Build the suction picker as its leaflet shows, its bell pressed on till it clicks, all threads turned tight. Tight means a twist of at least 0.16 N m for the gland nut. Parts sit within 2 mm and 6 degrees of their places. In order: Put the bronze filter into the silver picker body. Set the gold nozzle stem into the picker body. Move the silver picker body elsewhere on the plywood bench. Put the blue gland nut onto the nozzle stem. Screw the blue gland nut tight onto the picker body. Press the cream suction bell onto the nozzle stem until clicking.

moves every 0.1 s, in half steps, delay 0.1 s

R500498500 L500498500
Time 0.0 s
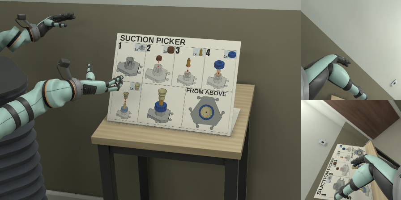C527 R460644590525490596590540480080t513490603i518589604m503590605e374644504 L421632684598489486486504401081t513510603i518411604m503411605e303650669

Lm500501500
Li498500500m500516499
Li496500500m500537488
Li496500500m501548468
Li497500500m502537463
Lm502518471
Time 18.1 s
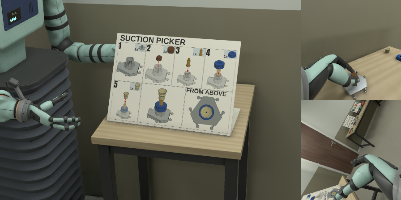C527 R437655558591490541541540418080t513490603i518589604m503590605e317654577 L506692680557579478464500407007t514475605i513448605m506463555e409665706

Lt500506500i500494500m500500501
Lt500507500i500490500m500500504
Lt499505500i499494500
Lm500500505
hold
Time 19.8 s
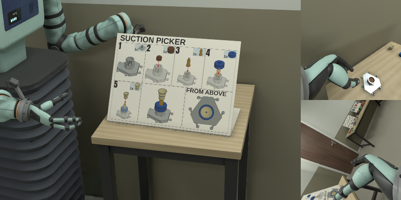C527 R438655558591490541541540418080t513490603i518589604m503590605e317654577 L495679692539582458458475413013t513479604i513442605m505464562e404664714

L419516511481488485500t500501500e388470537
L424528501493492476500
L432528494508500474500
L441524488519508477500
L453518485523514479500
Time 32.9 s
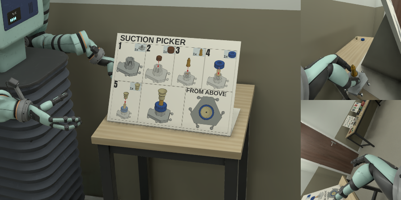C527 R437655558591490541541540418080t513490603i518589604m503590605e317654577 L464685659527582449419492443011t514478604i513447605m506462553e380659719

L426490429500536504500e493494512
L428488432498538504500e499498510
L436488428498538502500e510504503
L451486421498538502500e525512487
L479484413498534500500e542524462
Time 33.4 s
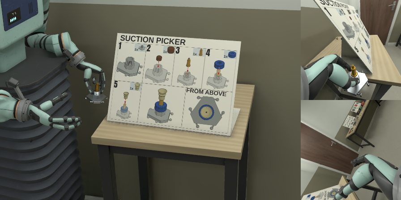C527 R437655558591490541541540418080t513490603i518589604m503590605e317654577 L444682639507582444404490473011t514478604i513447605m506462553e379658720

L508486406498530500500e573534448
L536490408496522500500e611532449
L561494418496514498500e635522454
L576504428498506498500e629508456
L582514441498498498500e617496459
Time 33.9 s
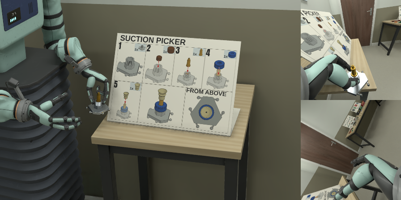C527 R437655558591490540541540418080t513490603i518589604m503590605e317654577 L452681615497581442401491493011t513478604i513447605m506462553e402665707

L581530457500492500500e590492465
L572544470500490500500e558492469
L549548483500492500500e531494482
L526544496
L512526501500498500500
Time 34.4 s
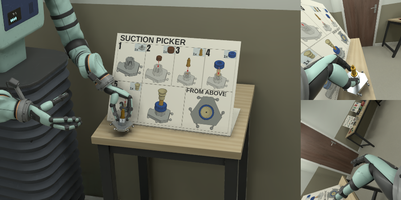C527 R437655558591490540541540418080t513490603i518589604m503590605e317654577 L469692605500581442401491487011t513478604i513447605m506462553e423664698

hold
hold
L500498502
L500498502500500498500
L496498502501498486500
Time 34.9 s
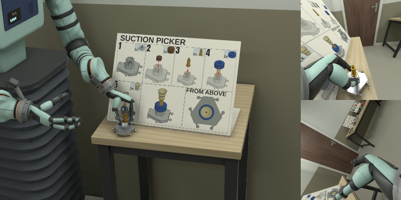C527 R437655558591490541541540418080t513490603i518589604m503590605e317654577 L470694605501581442401491486011t513478604i513447605m506462553e424664698

L494500500499498476500
L494502500499500482500
L496504502500502492500
hold
Lt500485496i502515495
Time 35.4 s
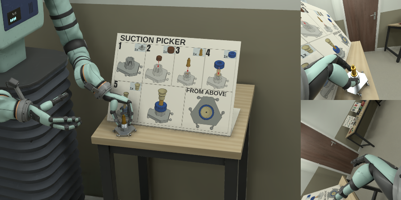C527 R437655558591490541541540418080t513490603i518589604m503590605e317654577 L470695605511581442401504486011t513478604i513447605m506462553e422664699

L502498500t500495499i501505499
Lt500501500i500499500
Lt500501500i500499500
Lt500502500i500498500
Lt500502500i500498500
Lt500505500i500493500m500500501
Lt500509500i500490500m500501505
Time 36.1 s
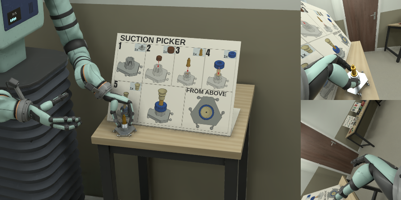C527 R437655558591490541541540418080t513490603i518589604m503590605e317654577 L470696605511581442401504486015t513481604i513445606m506462553e422664699

Lt499507500
Lt499503500m500500505
Lm499500505
L498498502
Lm500501503
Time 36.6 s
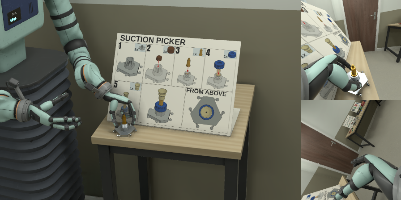C527 R437655558591490541541540418080t513490603i518589604m503590605e317654577 L470696605511581442401504486026t513488604i513435606m506463559e422664699

hold
Lm500500501
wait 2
R500500502 L500496500
R500508502e503512512 L500494500e504510500
R500518500e505524520 Le504522500
R500526500e505532518 Le500532498
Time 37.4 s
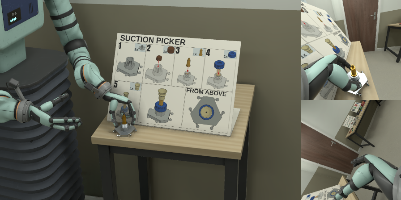C527 R437656558591490541541540418080t513490603i518589604m503590605e317655578 L470695604511581442401504486026t513487604i513435606m505463562e422665699

R500528502e503532516 Le498536496
R500528502e503532516 Le498538496
R498524502e503530514 L500496500e500536494
R498518502e503524510 L500498502e500528496
R500510500e503516510 Le498518496
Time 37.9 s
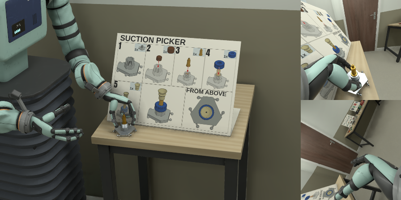C527 R437665558591490541541540418080t513490603i518589604m503590605e319663583 L470696605511581442401504486026t513487604i513435606m505463562e422675698

Re504506508
R498496502
hold
hold
hold
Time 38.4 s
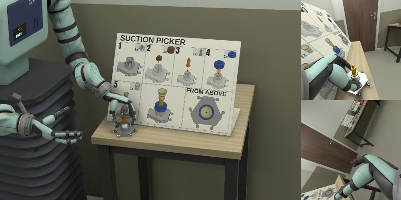C527 R437666558591490541541540418080t513490603i518589604m503590605e319665585 L470696605511581442401504486026t513487604i513435606m505463562e422677697

L499470516
L502438532500500498500e495502514
L512420541500500494500e503500514
L518418541502502494500e509498511
L512448527
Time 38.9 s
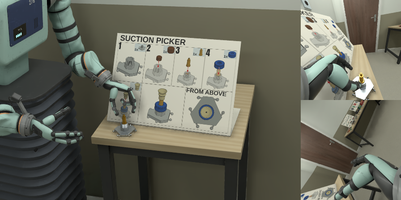C527 R437666558591490541541540418080t513490603i518589604m503590605e319665585 L471684610513581442401506486026t513487604i513435606m505463562e422677700

L504482508500500498500
hold
hold
hold
Lt500502501i501496501m500500504
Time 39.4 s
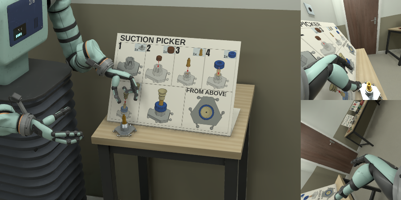C527 R437666558591490541541540418080t513490603i518589604m503590605e319665585 L473678614514581443401508487026t513487604i513435606m505463562e423677700

Lt500509501i502488501m499496519
Lt500517500i504481499m499476537
Lt500520498i503483498m500456538
Lt500516498i504488498m501455525
Li504493499m501466508
Lm501483500
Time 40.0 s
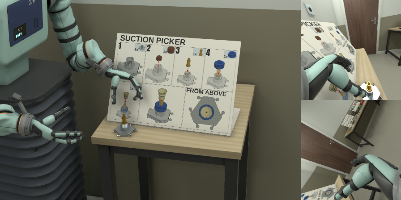C527 R437666558591490541541540418080t513490603i518589604m503590605e319665585 L473678614514581443401508487074t512507604i517414605m505428605e423677700

hold
hold
L517460521500502498500t500494501i500502500m500502500
L534420538502506496500t500488501i500508500m500509500e526494498
L538408542502508496500t500485501i500511500m500513500e539492490
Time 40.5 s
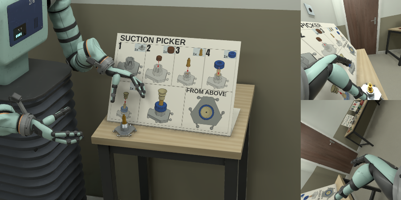C527 R437667558591490541541540418080t513490603i518589604m503590605e319665585 L475675615514581443401508488081t512509603i520413605m506411605e423676700

L540410542504508498500t500487500m500512500e543490481
L544410541504510500500t500495500i500509499m500511500e548488469
L544412539504512500500t500496500i500505500m500505500e564478472
L546414541504514502500t500496500i500501500m500501500e583466485
L552414541504514502500t500492500i500501500m500501500e589458487
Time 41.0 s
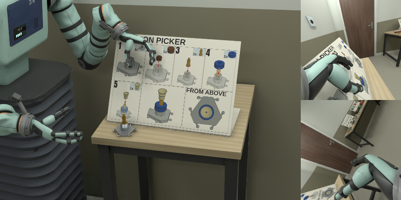C527 R437667558591490541541540418080t513490603i518589604m503590605e319665585 L486650627509582444400509498054t513494604i520428605m505428605e437673695

L560420542506514502500t500499500i500502500m500502500e585452491
L565430544506512502500t500497500i500504500m500503500
L571444546506510502500t500503500i500501500m500501500
L579460547508510502500
L585486545508508500500e534470508
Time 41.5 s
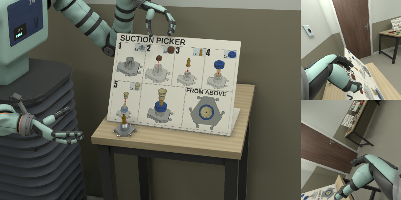C527 R437667558591490541541540418080t513490603i518589604m503590605e319665585 L504631639500585448401506511048t513490605i520430605m505429605e460659695

L588514543510504499500e514486497
L580540537512502499500
L572558530512500499500
L567572526514498499500
L563578522516496499500
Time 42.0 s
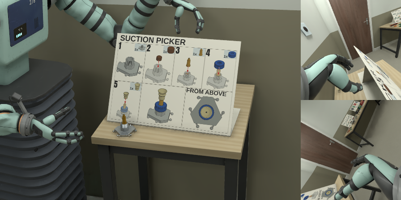C527 R437666558591490541541540418080t513490603i518589604m503590605e319665585 L527637650496590456402503517050t512492604i520429605m505429605e465654697

L559582518518494499500
L555586513520492497500
L553586511520492497500
L553586511522494497500
L553588515526496496500
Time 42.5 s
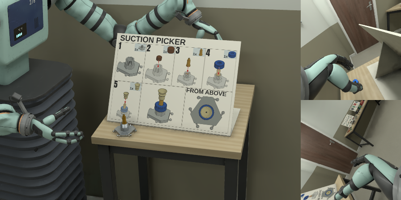C527 R437666558591490541541540418080t513490603i518589604m503590605e319665585 L545660655496596472401500513050t512492604i520429605m505429605e465654698

L551588517528496496500
L545586517526498496500
L537584516524500495500
L523572511518500495500
L512556507510500495500
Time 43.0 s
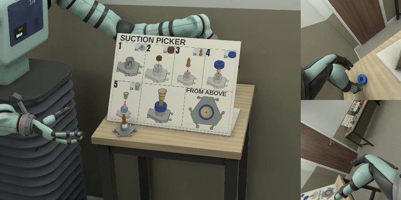C527 R437666558591490540541540418080t513490603i518589604m503590605e319665585 L559684661498600495401499511051t512492604i520429605m505429605e469649695

L502532502
L496510500502500498500
L496500500
hold
L498500500
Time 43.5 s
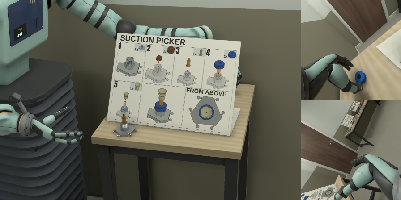C527 R437666558591490541541540418080t513490603i518589604m503590605e319665585 L561692662500600500401500510051t512492604i520429605m505429605e470648694

L498514500
L496528500
L496528500
L498524500
L498512500
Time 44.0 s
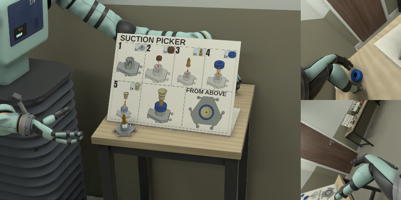C527 R437666558591490541541540418080t513490603i518589604m503590605e319665585 L561698662500600500401500511051t512492604i520429605m505429605e469649693

L498500500
hold
Lt500497500i500503500m500503500
Lt500495500i500505500m500505500
Li500505500
Lt500495500i500505500m500505500
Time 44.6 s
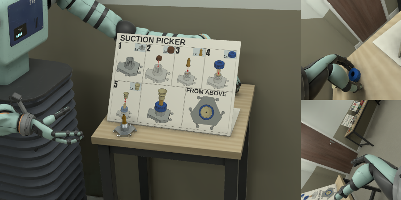C527 R437666558591490541541540418080t513490603i518589604m503590605e319665585 L561700661500600500401500510045t513489605i520432605m505432605e469649692

Lt500496500i500505500m500505500
Lt500496500i500505500m500505500
Lt500496500i500504500m500505500
Lt500496500i500504500m500505500
Lt500496500i500504500m500505500
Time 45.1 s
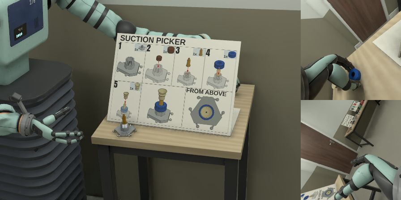C527 R437666558591490541541540418080t513490603i518589604m503590605e319665585 L561700662500600500401500510032t513484605i520439605m505439605e469649692

Lt500501500i500504500m500501500
Lt500499500i501500500m500501500
Lt501492499i500502500m500503499
Lt501485497i499504499m500506498
Lt501482495i499507498m500508497
Lt501484496
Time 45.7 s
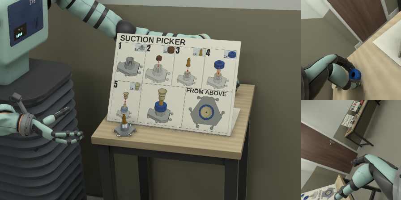C527 R437666558591490541541540418080t513490603i518589604m503590605e319665585 L561700662500600500401500510028t513482605i520441605m505441605e469649692

Lt501484496i499509498m500510497
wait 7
Ri501500500
Rm501500500
Ri502500500m502500500
hold
hold
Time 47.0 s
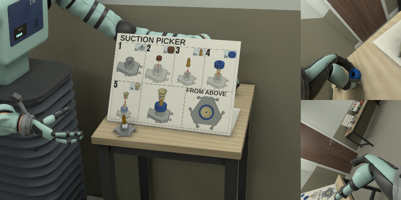C527 R437666558591490541541540418080t513490603i520589604m505590605e319665585 L561700662500600500401500510027t513481604i520442605m506442605e469649692

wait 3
R506498504494488508500t500505501i500492501m500494500 L488466499500500502500
R513498509485476513500t500511501i500486501m500489500 L478436499500500506500
R515496509483472515500t500512501i500486501m500488500 L456426497497500512500
R517498509483470515500t500513500i500489500m500488500 L434426496495502516500
R517498509483470515500t500511500i500496500m500488500 L418438499493504516500
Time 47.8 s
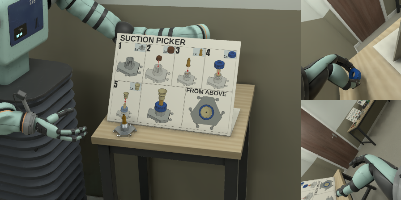C527 R440667560584501554550537421067t513499605i520577606m505580605e320665573 L555689661496600499401496511027t513481604i520442605m506442605e467651695

R517498509481472513500t500505500i500496500m500495500 L408452500489506515500
R517498511481472511500t500505500i500497500m500495500 L402466504485506511500
R517498511481470511500t500508500i500496500 L399476506484508507500
R517498511481470511500t500501500i500499500 L395486508480510503500
R519498511481470509500t500506500i500497500m500496500 L393494510478512499500
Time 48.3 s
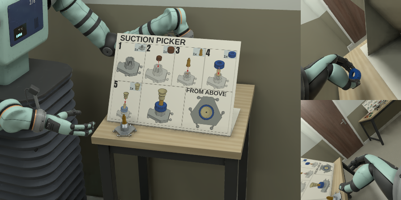C527 R445668564565522573567531432047t513510605i520569606m505570605e327660547 L530677661486598488402488517027t513481604i520442605m506442605e454663699

R519498511480470507500t500498500i501500500m500499500 L393498510478516497500
R519500511480470507500 L395502510476518495500
R519502511482470505500i500501500m500501500 L395508510476518493500
R519502509482468503500m500501500 L393510510477520491500
R519500509482468503500 L393512506477524489500
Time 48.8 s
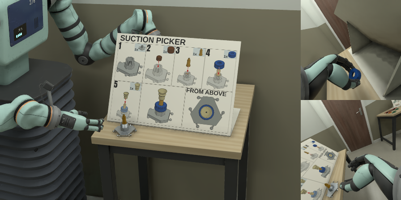C527 R450669567540540583582525449044t513511605i520568606m505568605e341650528 L501678663489595470405500533027t513481604i520442605m506442605e426674709

R519502509482468501500 L394512502479526489500e381496545
R519502511482468501500 L396514498479526487500e383486541
R519502511482468499500 L398514490479528487500e388476535
R519502509482468499500 L399514480481528487500e400470532
R520504507484468497500 L402514470481528487500e409468521
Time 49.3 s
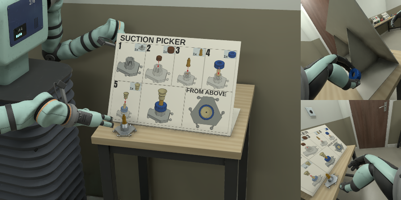C527 R455671569513555583594518473045t513510605i520569606m505568605e356642518 L472681662492588454417520552027t513481604i520442605m506442605e394673719

R518504507484468497500 L406512458481528489500e429468522
R518502507482468497500 L411510447483528489500e443472511
R520504507484468495500 L422508435489524489500e462484500
R519504509484468493500 L439504422493518490500e484496493
R518504507484468493500 L465498412501512490500e513514481
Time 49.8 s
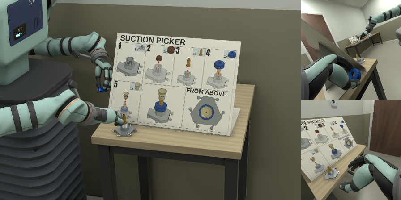C527 R460674571490567574599513501045t513510605i520569606m505568605e371641517 L448685649490582444435537567027t513481604i520442605m506442605e375666722

R518502507484468493500 L494492407509504490500t502484496e538530466
R518502507485468491500 L519488413517494491500e555540445
R518502507487468491500 L541482418522486493500e570542428
R516504507487468491500 L553478425526484494500e587540419
R516502507487468489500 L558476431530484496500e599530414
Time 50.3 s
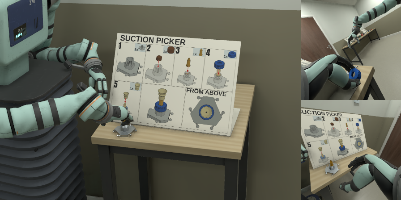C527 R465676572474578557595508531045t513510605i520569606m505568605e384641520 L449684625496589454438534571027t513481604i520442605m506442605e385674709

R516502507489468489500 L558476439532484498500e604520410
R516502507491468487500 L551474445532486498500e600506410
R513504509491468487500 L545478451532488500500e594496411
R513504509491468487500 L541482458532490504500e587484419
R516502507491468487500 L530500468528494504500e571482446
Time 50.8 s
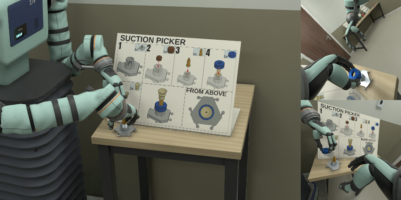C527 R469678573468586540581503559045t513510605i520569606m505568605e395641524 L464679609502599483429513569027t514481604i520442605m506442605e412678685

R514502507493470488500 L519518479522496503500e552486475
R506500506494482492500 L508514492512498503500e529492490
hold
hold
R498498502500500500500
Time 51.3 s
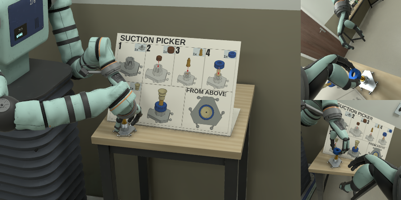C527 R472680574468591528567500574045t513510605i520569606m505568605e401641527 L469682604499600500426499568027t514481604i520442605m506442605e424675677

R500498502
hold
hold
hold
R498494502
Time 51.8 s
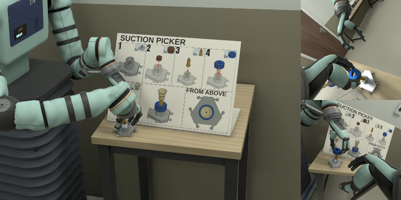C527 R472680574468591528567500574045t513510605i520569606m505568605e401641527 L469682604500600500426500568027t514481604i520442605m506442605e424675677

R496494504 L500498504
R498494504
hold
hold
L502504500e512500507
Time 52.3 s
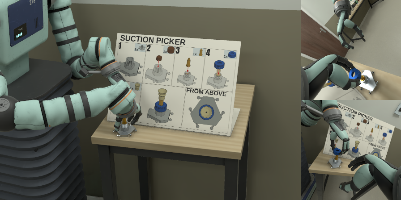C527 R472679574468591528567500574045t513510605i520569606m505568605e401641527 L469682604500600500426500568027t514481604i520442605m506442605e424675677

L504510500e521500515
L504512502e523498519
L500514502e521498519
L498516502e519498519
L498514502e517498517
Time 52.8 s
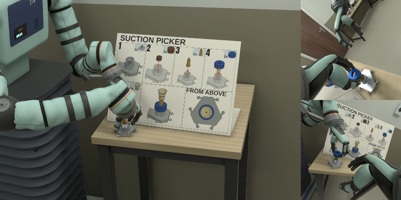C527 R472679574468591528567500574045t513510605i520569606m505568605e401641527 L470686604500600500426500568027t514481604i520442605m506442605e428674681

L500506502
R498498502
L498498502
Lt500484496
hold
L498500502e510498507
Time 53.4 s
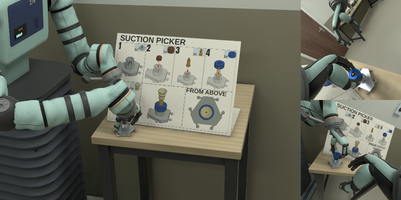C527 R472679574468591528567500574045t513510605i520569606m505568605e401641527 L470688604500600500426500568027t514481604i520442605m506442605e430674683

L498504502e517496511
L500506502e519496511
L500506502e519496511
L500508502e517496513
L500496502e494502496
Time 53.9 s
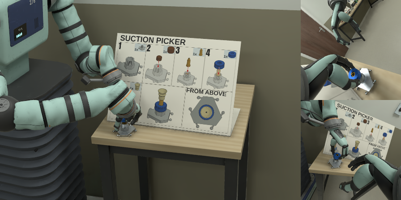C527 R472679574468591528567500574045t513510605i520569606m505568605e401641527 L470689604500600500426500568027t513481604i520442605m506442605e434673685

hold
hold
hold
hold
hold
L498492502e508496502
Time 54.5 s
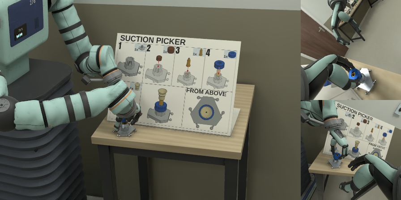C527 R472679574468591528567500574045t513510605i520569606m505568605e401641527 L470689604500600500426500568027t513481604i520442605m506442605e433674685

L498488502e514494503
hold
hold
hold
L500498502
L500502502e516496507
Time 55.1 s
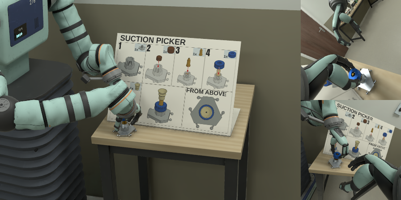C527 R472679574468591528567500574045t513510605i520569606m505568605e401641527 L470687604500600500426500568027t513481604i520442605m506442605e434673685

L500504502e521494511
L500506502e519494511
L500506502e519492511
L500506502e519492511
L498508502e513494509
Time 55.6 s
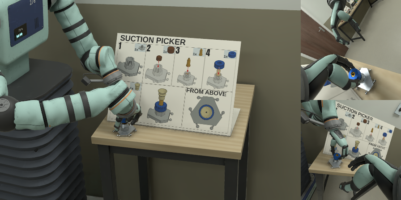C527 R472679574468591528567500574045t513510605i520569606m505568605e401641527 L470689604500600500426500568027t513481604i520442605m506442605e439672688

L498508502
L500506502
L498508502
L498508502
L500496502
